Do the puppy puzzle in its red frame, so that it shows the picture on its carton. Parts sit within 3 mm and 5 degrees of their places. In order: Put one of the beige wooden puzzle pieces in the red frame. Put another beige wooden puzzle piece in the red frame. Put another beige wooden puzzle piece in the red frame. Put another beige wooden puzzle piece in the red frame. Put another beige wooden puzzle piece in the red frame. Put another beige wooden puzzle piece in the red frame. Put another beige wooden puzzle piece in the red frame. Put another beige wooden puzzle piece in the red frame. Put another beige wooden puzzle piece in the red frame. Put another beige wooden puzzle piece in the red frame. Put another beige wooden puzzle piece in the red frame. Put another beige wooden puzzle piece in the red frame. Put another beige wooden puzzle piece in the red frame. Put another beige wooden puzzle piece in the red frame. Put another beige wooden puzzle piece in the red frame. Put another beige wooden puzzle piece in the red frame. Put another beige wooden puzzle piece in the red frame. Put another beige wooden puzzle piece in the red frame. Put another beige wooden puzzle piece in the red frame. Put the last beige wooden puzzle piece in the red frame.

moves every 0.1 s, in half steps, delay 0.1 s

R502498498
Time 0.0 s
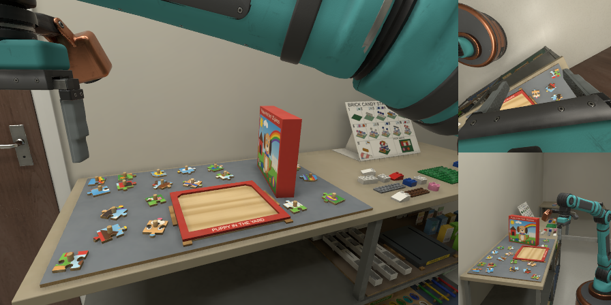C519 R441527320500600500400500500110

E503509
E509533
E518566
E527599
E533623
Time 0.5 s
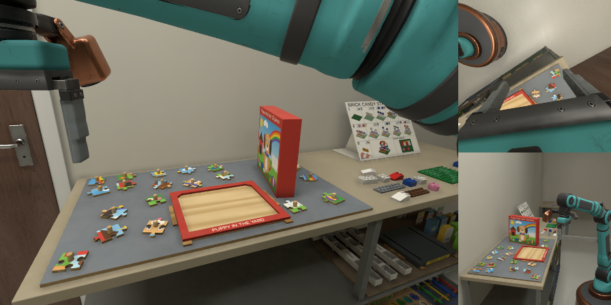C519 R440528320500600500400500500110

E536633
E535628
E530608
E521576
hold
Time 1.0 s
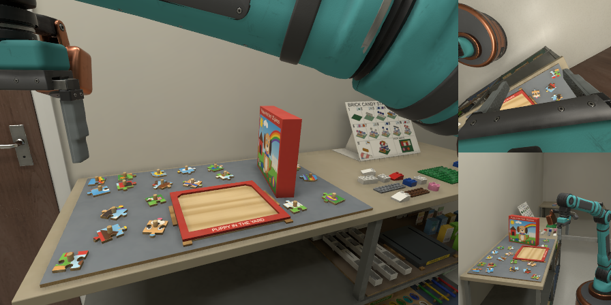C519 R440528320500600500400500500110

hold
hold
hold
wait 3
R526492516502498500460
R550486536506496500460
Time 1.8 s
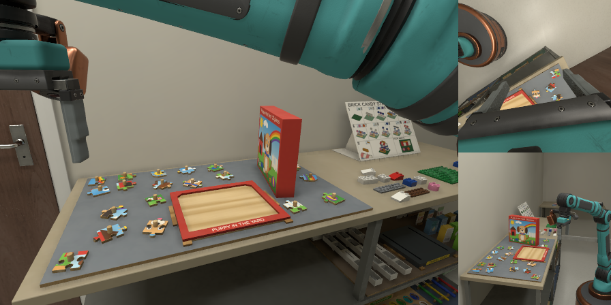C519 R441528320500600500400500500110

R580480560508494502460
R597476573510492502460
R606476581512492500460
R609474584514492501479
R610476586514492501500
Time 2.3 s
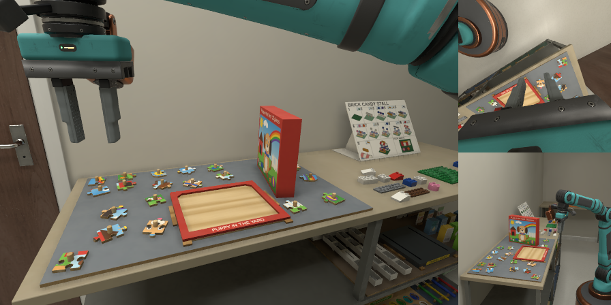C519 R460524336499600506400500494028

R611474585512490501500
R610474585512490501500
R609474586514490501500
R609474586514492502500
R612474587514492500500
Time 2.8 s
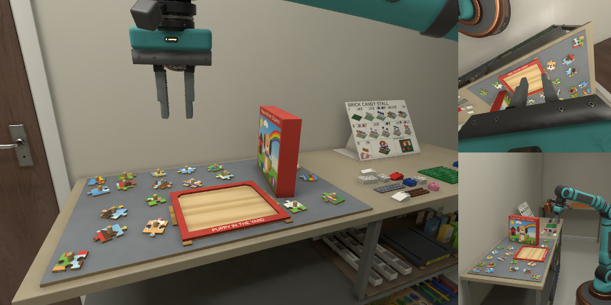C519 R484518356497599516401499487028

R611474586512492500500
R610474586514492500500
R610474585514490502500
R609476584514490502500
R609474587512490502500
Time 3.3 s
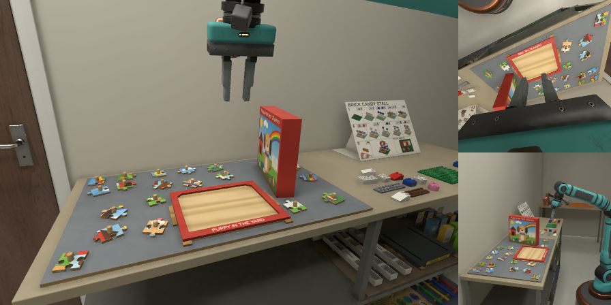C519 R509513376495597524402500480028

R610474587512492503500
R611474587514492503500
R611474587514492501500
R610474586514492502500
R609476588512492501500
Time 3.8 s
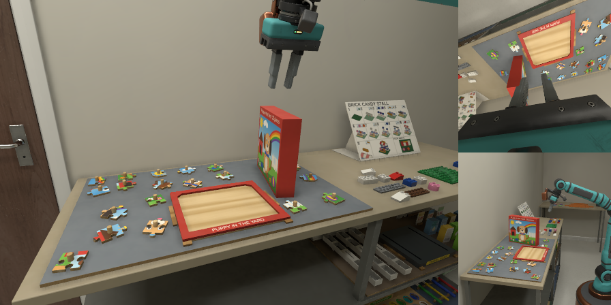C519 R534508395490594532404499473028

R609476585512492503500
R605476582511492503500
R592478573511492504500
R577480561510494501500
R548488538506496500500
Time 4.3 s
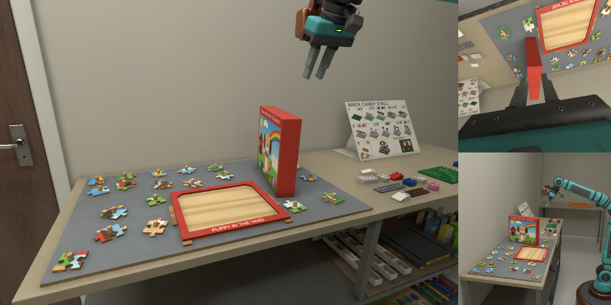C519 R556503414485591539406499467028

hold
hold
hold
hold
hold
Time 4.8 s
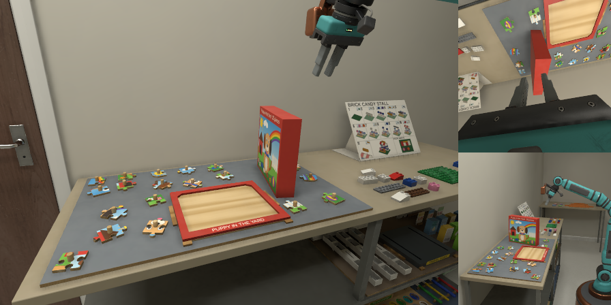C519 R561502418485590541406500466028

hold
R501496496
R501494496
hold
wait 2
R511526500
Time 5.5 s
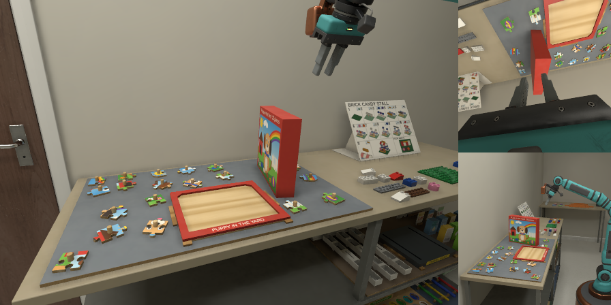C519 R561502417485590541406500466028

R520558503496498499500
R532592505494496498500
R539612510492496497500
R543626512493496497500
R542630512493496497500
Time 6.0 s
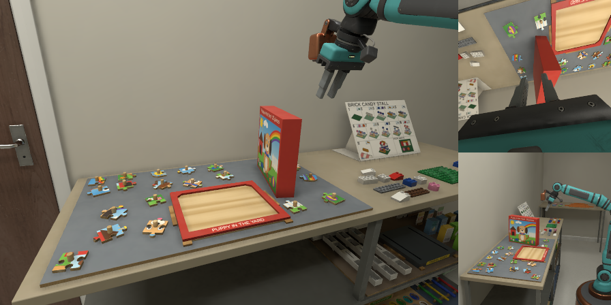C519 R567523420485592536407500463028

R542630512493496497500
R542630513493496497500
R544632514491496496500
R543632516488494493500
R544632514479488489500
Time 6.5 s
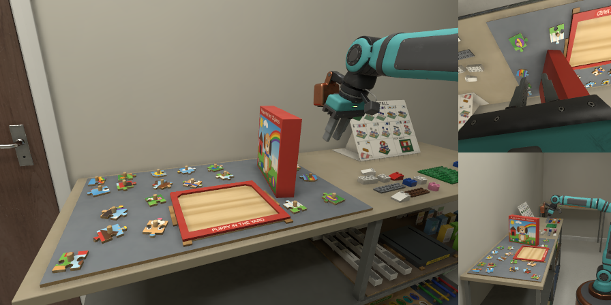C519 R577553423487595529408500460028

R539632511470482485500
R536628508466478482500
R532622507469478482500
R526604503475480484500
R521582503482484487500
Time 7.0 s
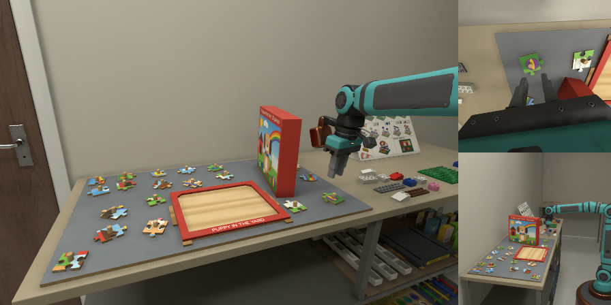C519 R585583426497600505416500446028

R512546500488492492500
R506520499
hold
hold
hold
R500522500
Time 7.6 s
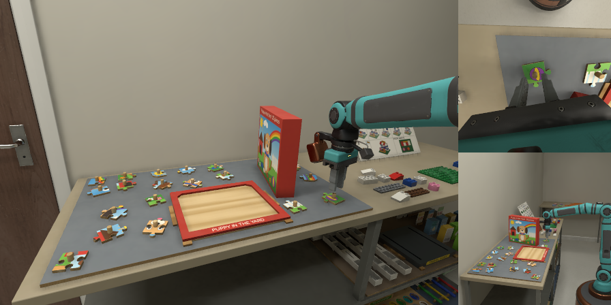C519 R587589426500600500418500443028

R500542500
R500544500
R498528499
R499510497
hold
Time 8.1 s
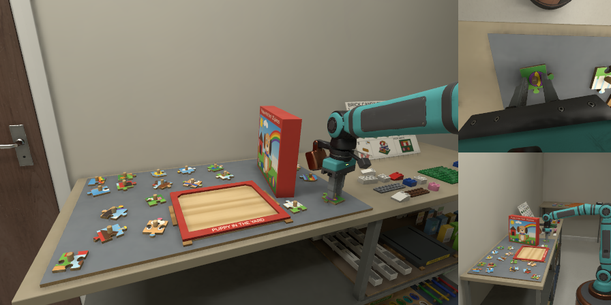C519 R586596426500600500418500443028

hold
R501498498500498500472
hold
hold
hold
